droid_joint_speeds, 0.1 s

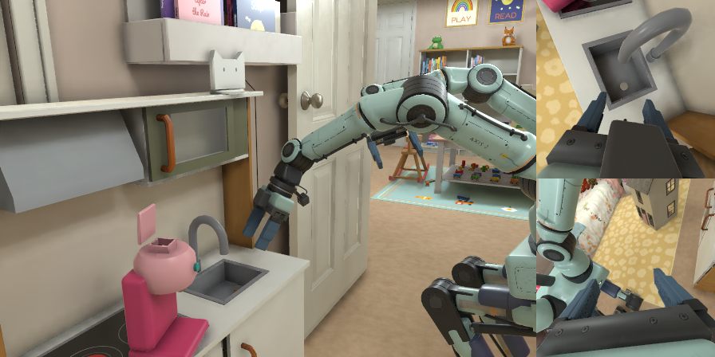R joints -35 44 4 61 22 92 94, 281 177 254, -65 44 -62, 72 63 -30, 94. L joints 40 31 27 75 114 -46 -96, 459 527 85, 23 44 -87, 94 -34 8, 66. Torso joints 24. Camera -236 1169 464, 69 -68 -24, -71 -71 -2

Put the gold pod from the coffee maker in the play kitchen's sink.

done
